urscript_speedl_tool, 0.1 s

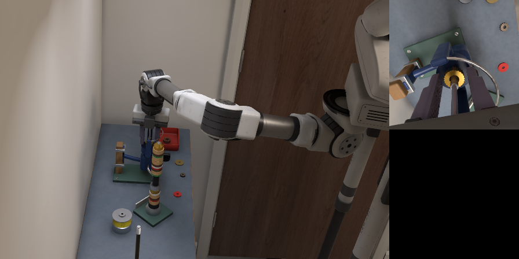R -40 1041 1435, 0 100 -1, 100 0 -8, 35. Camera 1189, 6 56 82, 99 -10 0

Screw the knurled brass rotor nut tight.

speedl(in_tool([0.000, 0.000, 0.000, -0.01, -0.02, -0.09]), a=5)
rq_move(255)
